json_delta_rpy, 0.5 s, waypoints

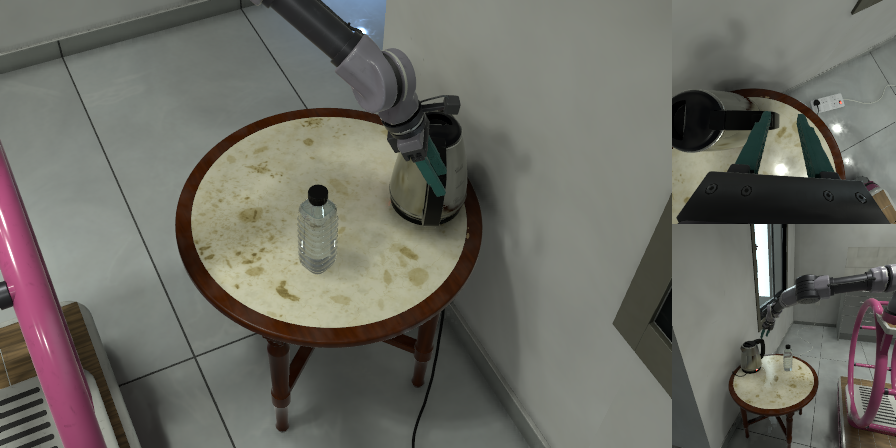R -33 -863 717, -23 -40 -89, -85 53 -2, 38. Camera -922 -209 1898, 57 -29 -77, -43 -90 2

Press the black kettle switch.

{"arm": {"position": {"x": 3.0, "y": 3.5, "z": 28.3}, "grip": 0.98}}
